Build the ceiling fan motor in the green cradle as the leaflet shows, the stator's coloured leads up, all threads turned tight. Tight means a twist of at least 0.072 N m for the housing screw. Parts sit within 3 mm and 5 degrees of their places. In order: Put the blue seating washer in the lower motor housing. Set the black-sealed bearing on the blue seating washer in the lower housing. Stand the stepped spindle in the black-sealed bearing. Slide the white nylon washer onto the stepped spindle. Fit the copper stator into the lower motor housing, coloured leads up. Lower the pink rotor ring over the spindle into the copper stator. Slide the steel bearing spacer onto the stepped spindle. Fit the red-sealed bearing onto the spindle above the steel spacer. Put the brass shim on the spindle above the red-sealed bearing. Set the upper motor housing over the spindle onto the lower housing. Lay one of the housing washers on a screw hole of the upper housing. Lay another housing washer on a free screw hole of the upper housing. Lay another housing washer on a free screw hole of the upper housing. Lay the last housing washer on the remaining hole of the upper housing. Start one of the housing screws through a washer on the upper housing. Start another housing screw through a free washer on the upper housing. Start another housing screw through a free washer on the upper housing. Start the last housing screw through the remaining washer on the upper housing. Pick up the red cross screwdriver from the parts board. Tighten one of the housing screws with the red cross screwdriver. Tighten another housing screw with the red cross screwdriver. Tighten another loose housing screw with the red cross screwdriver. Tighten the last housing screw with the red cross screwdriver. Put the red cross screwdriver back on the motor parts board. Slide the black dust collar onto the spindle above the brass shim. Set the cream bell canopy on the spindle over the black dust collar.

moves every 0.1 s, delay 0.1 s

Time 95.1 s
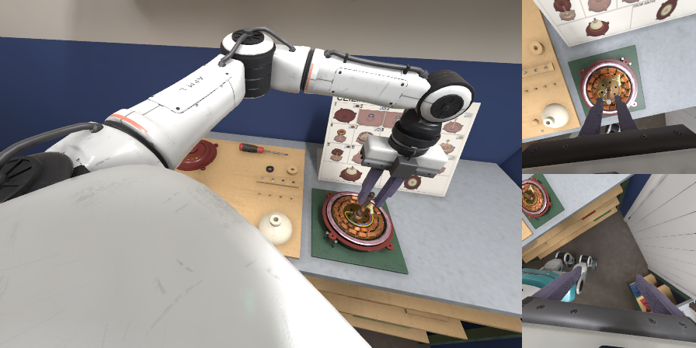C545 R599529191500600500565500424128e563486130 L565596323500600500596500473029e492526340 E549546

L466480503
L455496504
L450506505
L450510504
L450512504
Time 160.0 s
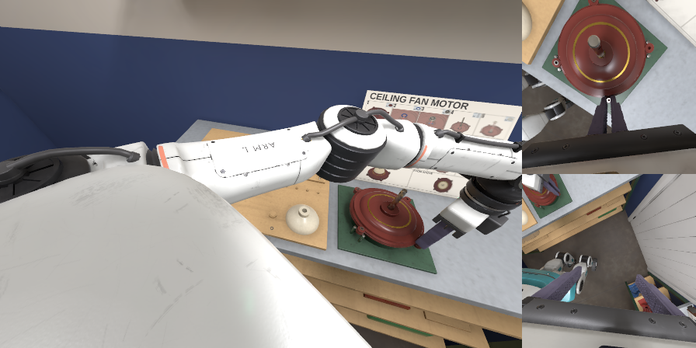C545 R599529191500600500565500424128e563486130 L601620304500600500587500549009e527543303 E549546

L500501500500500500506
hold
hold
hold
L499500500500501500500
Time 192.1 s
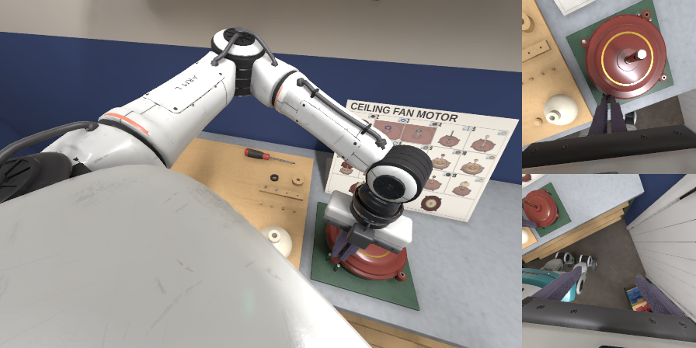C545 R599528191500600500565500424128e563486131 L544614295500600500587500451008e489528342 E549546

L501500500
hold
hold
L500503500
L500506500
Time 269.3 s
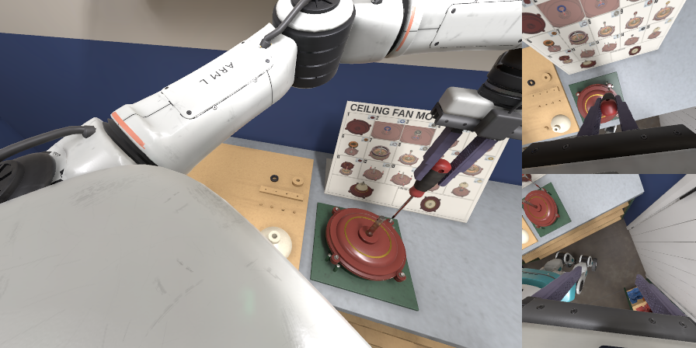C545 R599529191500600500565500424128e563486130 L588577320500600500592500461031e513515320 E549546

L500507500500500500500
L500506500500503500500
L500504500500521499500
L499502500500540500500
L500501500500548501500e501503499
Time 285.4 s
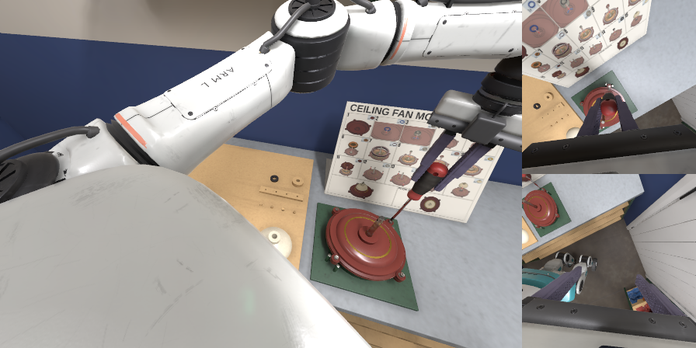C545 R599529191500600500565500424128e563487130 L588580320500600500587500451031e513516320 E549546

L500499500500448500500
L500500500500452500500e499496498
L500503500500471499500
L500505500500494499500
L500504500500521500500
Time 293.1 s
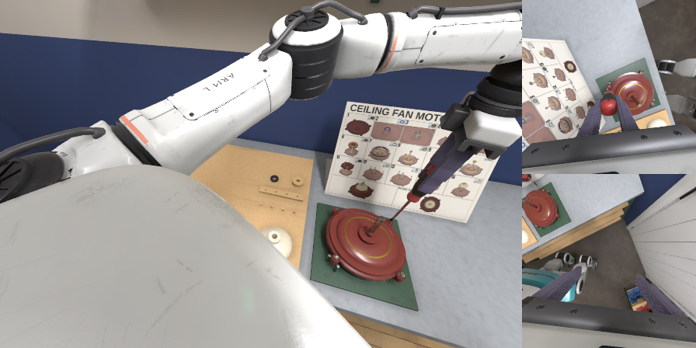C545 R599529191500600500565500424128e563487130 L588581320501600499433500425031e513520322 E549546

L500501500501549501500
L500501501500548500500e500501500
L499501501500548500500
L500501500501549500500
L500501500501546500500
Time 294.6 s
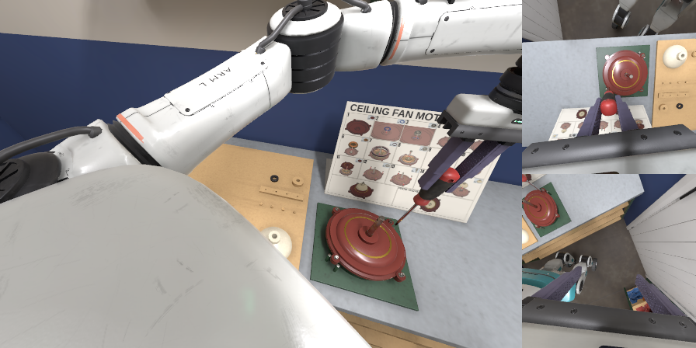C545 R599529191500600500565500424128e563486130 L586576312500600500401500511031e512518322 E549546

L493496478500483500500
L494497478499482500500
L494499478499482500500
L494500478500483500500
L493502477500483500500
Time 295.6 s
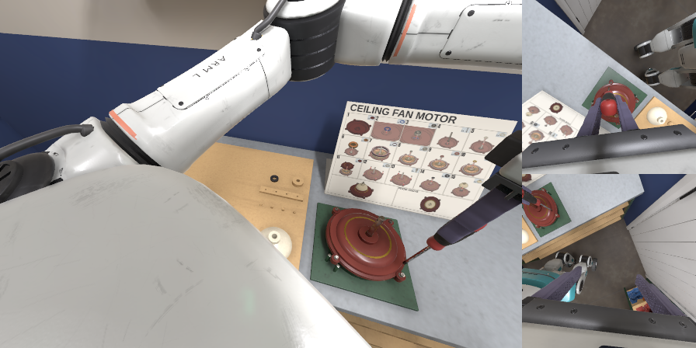C545 R599529191500600500565500424128e563486130 L579577288500600500415500448031e512513321 E549546

L497502491499472500500
L499500497499460500500e499494498
L500499500500454500500
L500500500500453500500
L500500500500453500500e498491497
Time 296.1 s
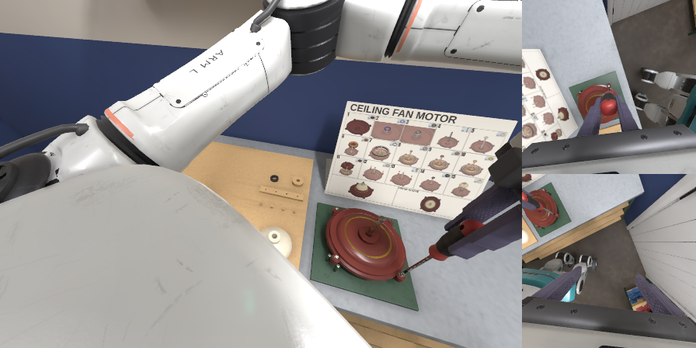C545 R599529191500600500565500424128e563486130 L578577285500600500472500404031e511511320 E549546

L500500500500452500500
L500499500500452500500
L500500500500453500500e498491496
L500500501500453500500
L500499500499456500500
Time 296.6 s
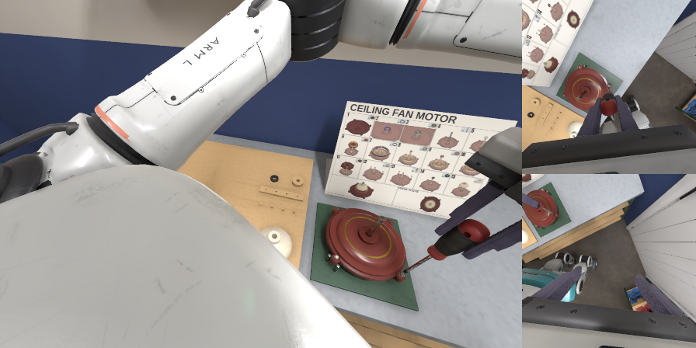C545 R599529191500600500565500424128e563486130 L578577286500600500559500419031e510506317 E549546

L500499500499473500500
L500500500500491500500
L500503500
L500506500e500499499
L500508500
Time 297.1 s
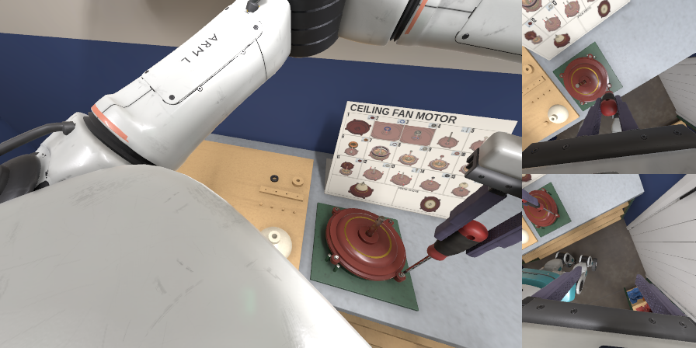C545 R599529191500600500565500424128e563486130 L578579286500600500577500436031e510505317 E549546

L500506500500504500500
L500504500500522500500
L499502500500541500500
L499501500500549500500e502507503
L500501500500551501500
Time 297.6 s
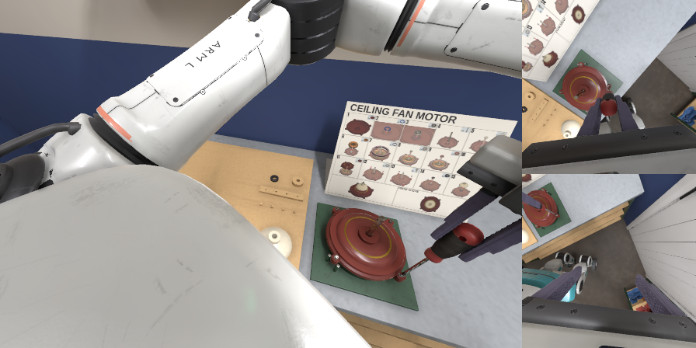C545 R599529191500600500565500424128e563486130 L578580285501600500535499406031e511508319 E549546

L500501500501552501500
L499501500501552500500e502509503
L499501501500551500500
L500501501500551501500e502508502
L500501500501552501500
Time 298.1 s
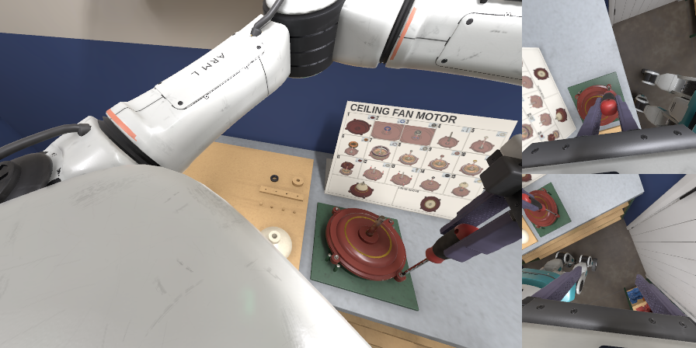C545 R599529191500600500565500424128e563486130 L578580285501600499440500420031e512513321 E549546

L500501500501552500500
L499501501500551500500e501506502
L500501501500551501500
L500501500501551501500
L499501500501551500500e502505500
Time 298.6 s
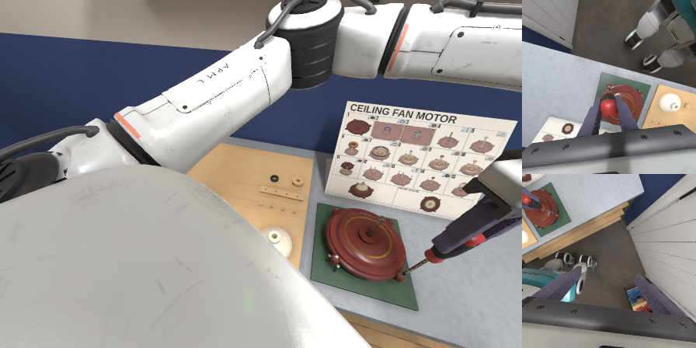C545 R599529191500600500565500424128e563486130 L578580285500600500400500506031e512518321 E549546

L499501501500552500500
L500501501500552500500
L500501500501551500500e502504500
L500501500501551500500
L500501500501552500500
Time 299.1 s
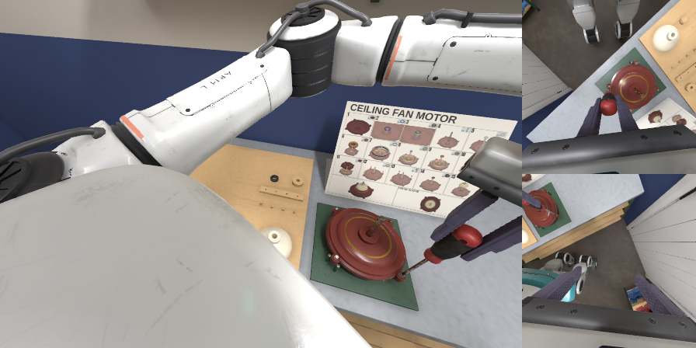C545 R599529191500600500565500424128e563487130 L578580285501600500451501587031e513521322 E549546

L500501501500552500500e501503500
L500501501500551500500
L500501500501547500500
L500501500501529500500
L500501500500510501500
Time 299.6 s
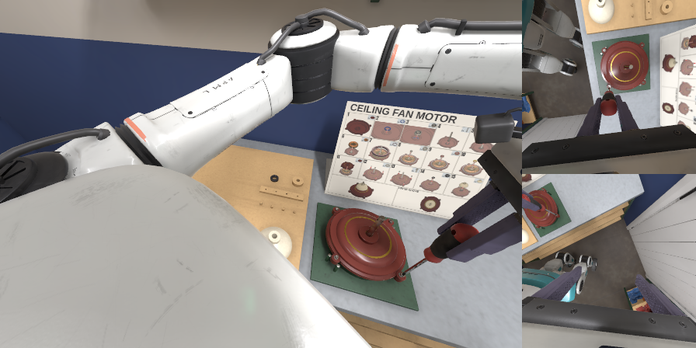C545 R599529191500600500565500424128e563486130 L578580285501600500533500595031e513523322 E549546

hold
hold
L500498500
L500495500500496500500
L500495500500478500500
L500498500500458500500e499493499
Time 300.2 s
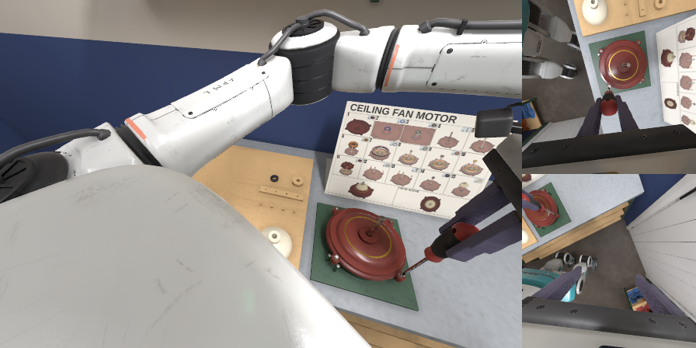C545 R599529191500600500565500424128e563486130 L578579285500600500527500596031e513522322 E549546

L500499500500449500500
L500499500500448500500
L500500500500448500500e499493499
L500500500500448500500
L500500500500449500500
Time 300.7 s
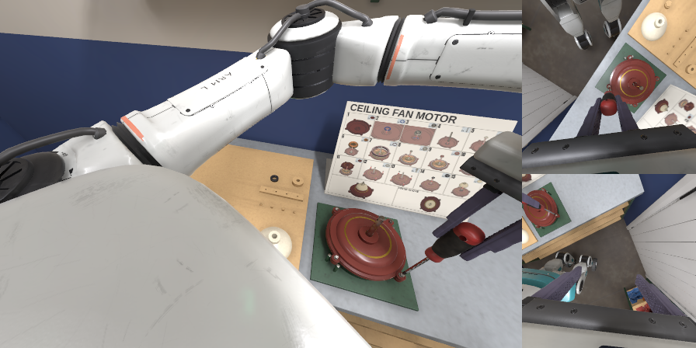C545 R599529191500600500565500424128e563486130 L578579285500600500436500577031e513519322 E549546

L500500500500449500500e499493498
L500499500500448500500
L500499499500448500500
L500500500500448500500e499493498
L500500500500448500500
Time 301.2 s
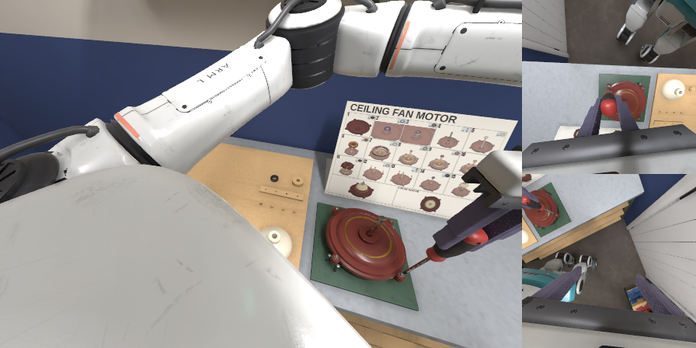C545 R599529191500600500565500424128e563486130 L578579285500600500401500488031e512515321 E549546

L500499500500448500500e499491497
L499500500500448500500
L500500500499448500500
L500500500499448500500e498492498
L500499500500448500500
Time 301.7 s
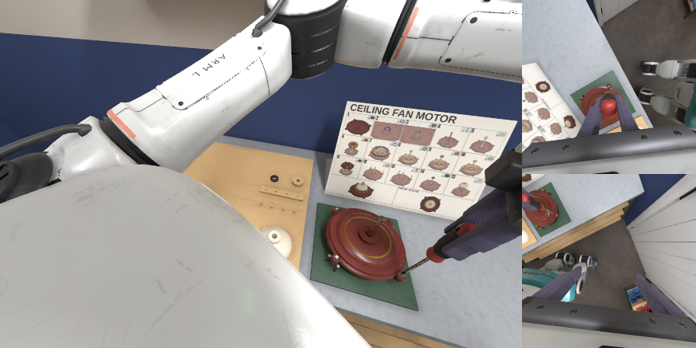C545 R599529191500600500565500424128e563486130 L578579285500600500457500410031e511511320 E549546

L500499500500448500500
L500500500500448500500e498490496
L500500500500448500500
L500499500500448500500
L500500500499448500500e498490495
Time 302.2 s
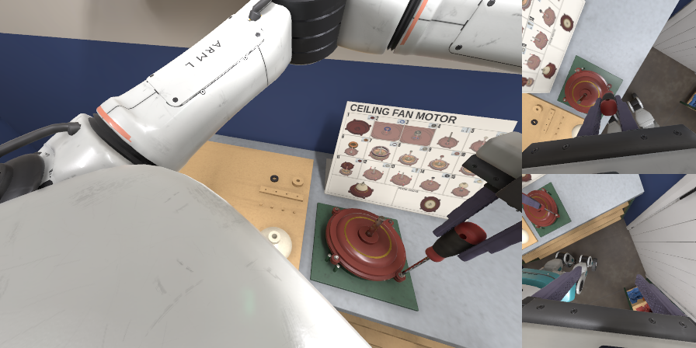C545 R599529191500600500565500424128e563487130 L578579285500600500553500415031e511507318 E549546

L500500500499448500500
L500500500500452500500
L500503500500471500500
L499506500500494500500
L500504500500521500500e500503502
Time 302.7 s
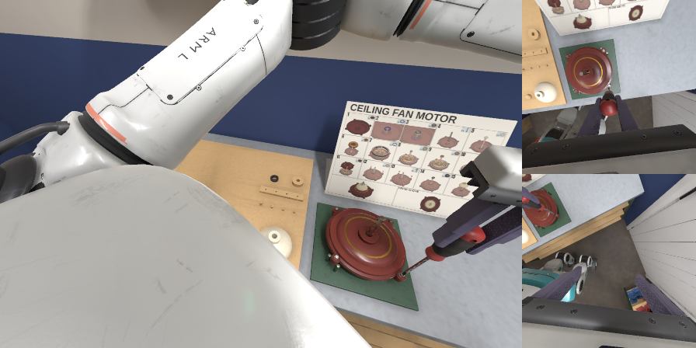C545 R599529191500600500565500424128e563486130 L578580285500600500597500475031e510504316 E549546

L499502500500542500500e501506503
L500502500500551500500
L500502500500552500500
L500502500500552501500e502510504
L500502500500553500500
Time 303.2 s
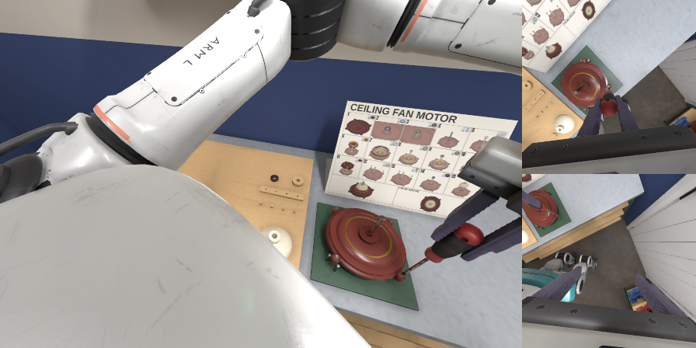C545 R599528191500600500565500424128e563486130 L578580285501600500547500412031e511508318 E549546

L499501500500553500500
L500501501500553500500e502509504
L500501501500552501500
L500501500501552501500
L499501500501552500500e501507502
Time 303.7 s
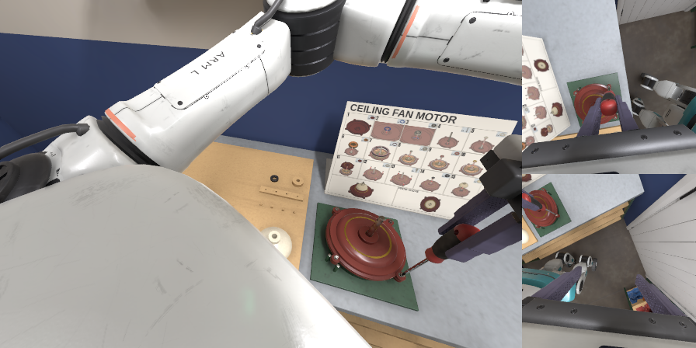C545 R599529191500600500565500424128e563486130 L578580285500600500450500413031e512514320 E549546

L499501501500552500500
L500501501500552500500e502506501
L500501500501552501500
L500501500501552500500
L499501500501552500500e502506501
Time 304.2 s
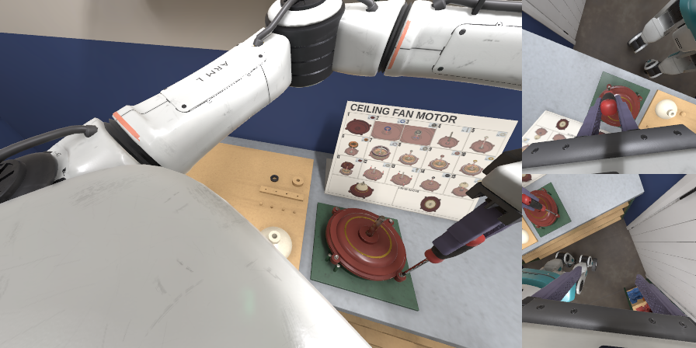C545 R599529191500600500565500424128e563486130 L578580285500600500400500495031e512517322 E549546

L499501501500552500500
L500501501500553500500e501505501
L500501500501553500500
L500501500501552500500
L500501500501552500500e501503500
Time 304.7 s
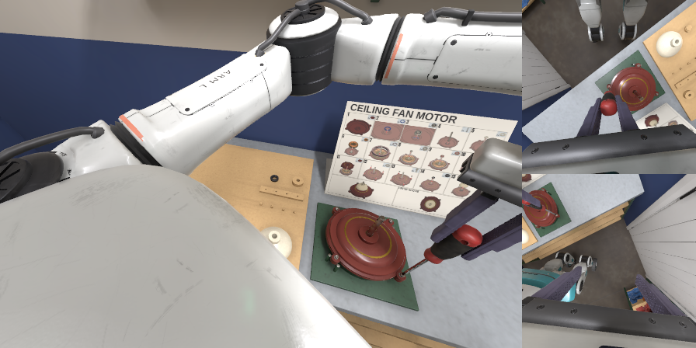C545 R599529191500600500565500424128e563486130 L578580285501600500443501582031e513521322 E549546

L500501501500552500500
L500501501500552500500
L500500500501548500500
L500498500501530500500
L500496500500507500500e500496499
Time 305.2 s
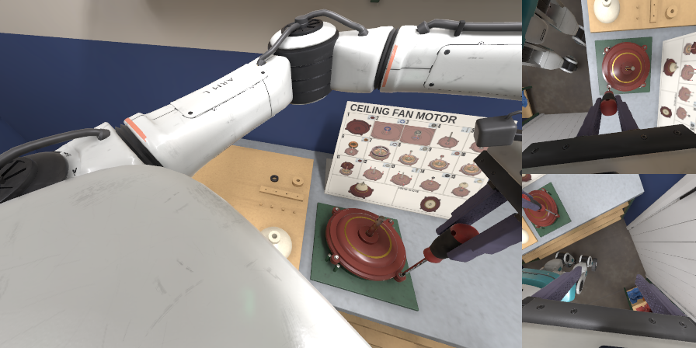C545 R599529191500600500565500424128e563486130 L578580285501600500532500595031e513523322 E549546

L500495501500479500500e500492498
L500497500500457500500e500493498
L500500500500449500500
L500500500500449500500
L500499500500449500500e499493499
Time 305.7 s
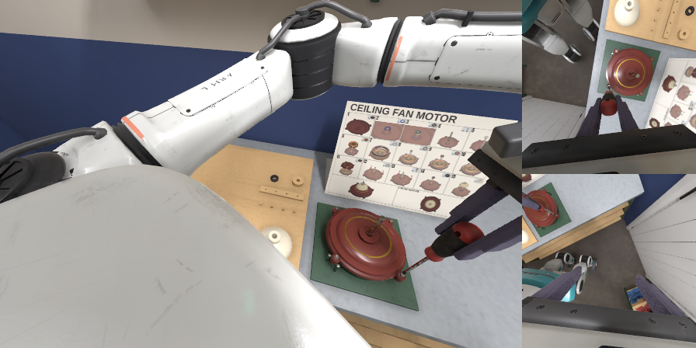C545 R599528191500600500565500424128e563486130 L578579286500600500473500596031e513520322 E549546

L500499500500448500500
L500500499500448500500
L500500500500448500500e499493498
L500500500500448500500
L500500500500448500500
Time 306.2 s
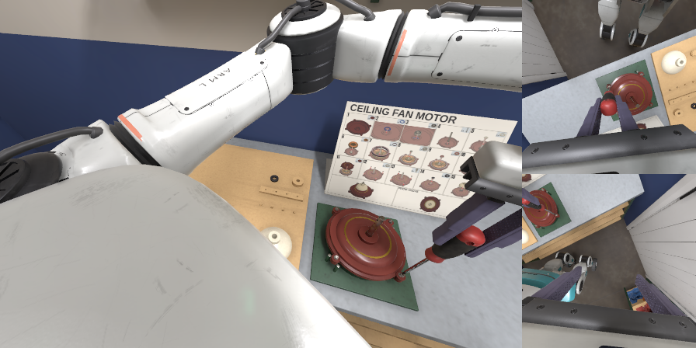C545 R599529191500600500565500424128e563486130 L578579286500600500404500529031e512517321 E549546

L500500500500448500500e499492498
L500499500500448500500
L500499499500448500500
L500500500500448500500e498493498
L500500500499448500500
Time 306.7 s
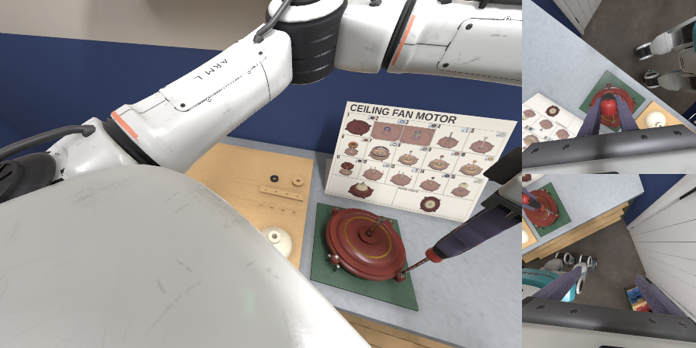C545 R599529191500600500565500424128e563487130 L578579285500600500424500435031e512513320 E549546

L500500500499448500500e498491497
L500499501500448500500
L500499500500448500500
L500500500500448500500e498490496
L500500500500448500500
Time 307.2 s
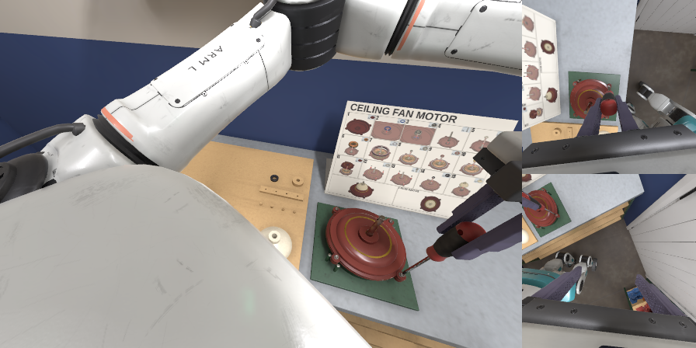C545 R599528191500600500565500424128e563486130 L578579285500600500514500401031e511508318 E549546

L500499500500448500500
L500500500500448500500e498490495
L500500500500449500500
L500500500500452500500
L500499500500470500500e498492496
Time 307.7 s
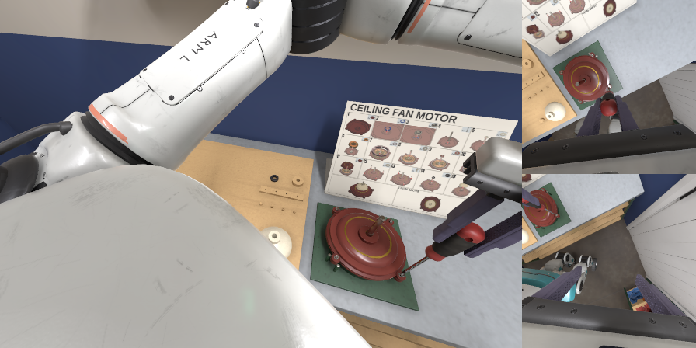C545 R599528191500600500565500424128e563486130 L578579286500600500591500458031e510503316 E549546

hold
L500500500500499499500
hold
hold
L500502500
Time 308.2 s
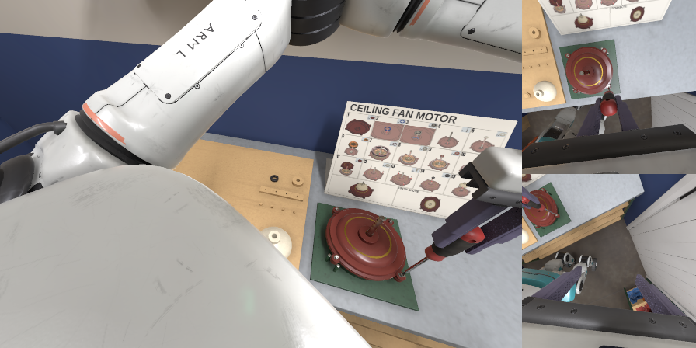C545 R599529191500600500565500424128e563486130 L578579285501600500597499474031e510502315 E549546

L500505500500503501500
L500505500500521501500
L499502500500541500500
L499502500500550500500e501509506
L500502500500552500500
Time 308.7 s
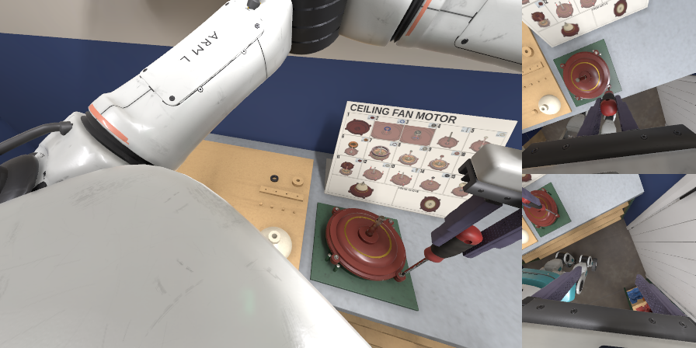C545 R599529191500600500565500424128e563486130 L578580285501600500578499437031e510506317 E549546

L500502500500551501500
L500502500500551501500e502509503
L499501500500552500500
L499501500500552500500
L500501501500551501500e501509503
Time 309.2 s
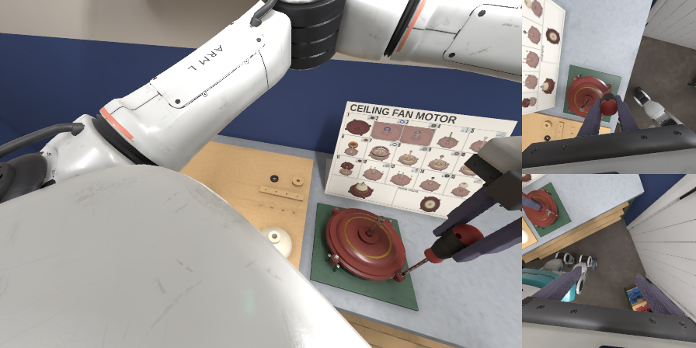C545 R599529191500600500565500424128e563487130 L578581285501600500491500400031e511511320 E549546

L500501501500551501500
L499501500501551500500
L499501500501551500500e502506501
L500501500500551501500
L500501500501550501500
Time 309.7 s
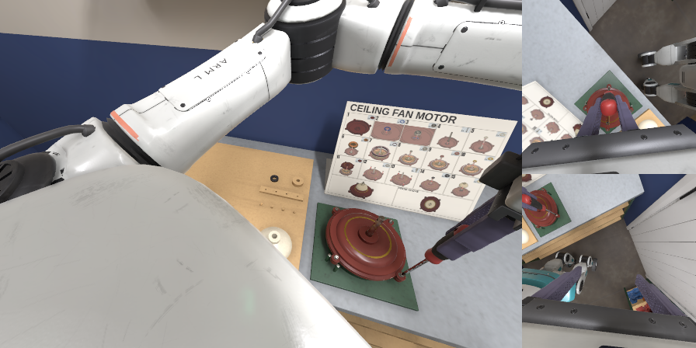C545 R599529191500600500565500424128e563486130 L578581285501600499412500453031e512516321 E549546

L499501500501550500500e501505501
L499501501500551500500
L500501501500551501500
L500501500501551501500e502504499
L499501500501551500500
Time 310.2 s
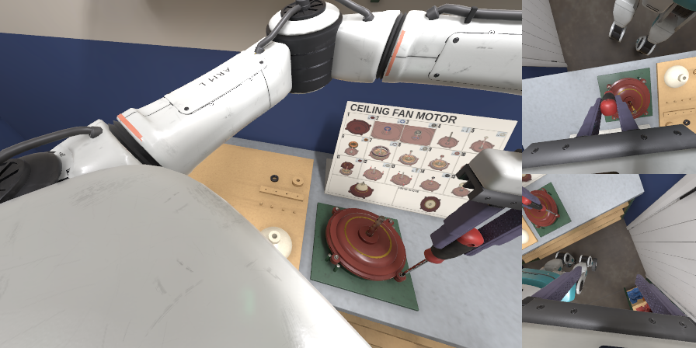C545 R599529191500600500565500424128e563486130 L578580285500600499411500546031e513519322 E549546

L499501501501551500500
L500501501500551500500e502504500
L500501501500550501500
L500501500501550500500
L500500500501547500500e500502500
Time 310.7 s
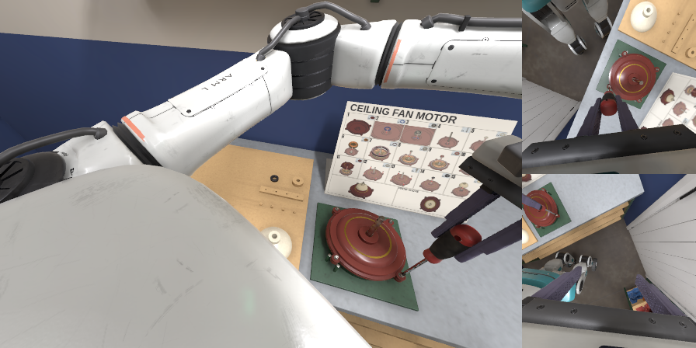C545 R599529191500600500565500424128e563486130 L578581285500600499489501599031e513522322 E549546

L500498501500529500500
L500496500500506500500
L500495500501480500500
L500497499501458500500
L500499500500449500500e499494499
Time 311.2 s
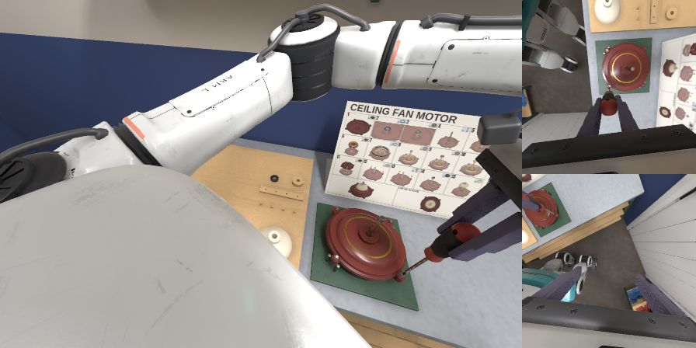C545 R599529191500600500565500424128e563486130 L578579285500600500501500600031e513521322 E549546

L500500500499449500500
L500500500500449500500
L500500500500448500500e499494499
L500500500500448500500
L500499500500448500500e498493499
